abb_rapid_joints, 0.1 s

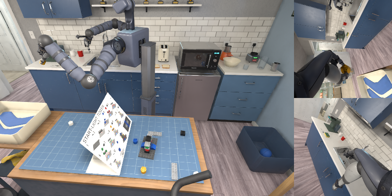R joints 104 7 -101 91 58 -100 111, 587 -5 373, 19 -11 -98, 85 -49 22, 96, tips 15 -12 123, 21 106 124, 4 106 125, -13 107 122, -28 104 102. L joints -20 64 68 109 94 -84 -65, 399 551 462, 56 33 -76, -60 80 -9, 14, tips 15 -27 124, 15 -66 125, 7 -45 63, -10 -42 56, -22 -42 51. Torso joints 903. Base. Camera -658 1077 819, 38 -73 -57, -89 -46 -1
T_ROB_R: MoveAbsJ [104.4,7.0,-100.7,90.7,58.4,-99.8,110.7], vmax, fine, tool0;
T_ROB_R: g_MoveTo 96.0;
T_ROB_R: Set_thumb [14.9,-12.1,123.0];
T_ROB_R: Set_index [21.1,105.7,124.2];
T_ROB_R: Set_middle [3.9,106.3,125.3];
T_ROB_R: Set_ring [-12.5,106.7,121.6];
T_ROB_R: Set_little [-28.2,104.4,102.2];
T_ROB_L: MoveAbsJ [-20.5,64.5,67.5,108.6,93.5,-84.2,-65.4], vmax, fine, tool0;
T_ROB_L: g_MoveTo 14.0;
T_ROB_L: Set_thumb [15.3,-26.5,124.0];
T_ROB_L: Set_index [14.8,-66.0,125.1];
T_ROB_L: Set_middle [6.7,-45.1,62.8];
T_ROB_L: Set_ring [-10.0,-41.9,56.1];
T_ROB_L: Set_little [-21.9,-42.1,50.9];
Set_torso [903.1];
Set_base [0.0,0.0,0.0];

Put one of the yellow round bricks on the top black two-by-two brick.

T_ROB_R: MoveAbsJ [104.2,6.5,-100.8,89.5,58.4,-99.4,110.1], vmax, fine, tool0;
T_ROB_R: Set_thumb [14.9,-12.0,123.1];
T_ROB_R: Set_index [21.1,105.6,124.3];
T_ROB_L: MoveAbsJ [-20.5,64.7,67.1,108.1,93.5,-83.9,-65.6], vmax, fine, tool0;
T_ROB_L: g_MoveTo 0.3;
T_ROB_L: Set_thumb [19.3,-64.0,107.2];
T_ROB_L: Set_index [22.3,-29.0,107.1];
T_ROB_L: Set_middle [6.7,-44.3,63.3];
T_ROB_L: Set_ring [-10.5,-41.5,56.8];
T_ROB_L: Set_little [-21.2,-41.2,51.6];
Set_base [-19.9,0.2,-1.2];
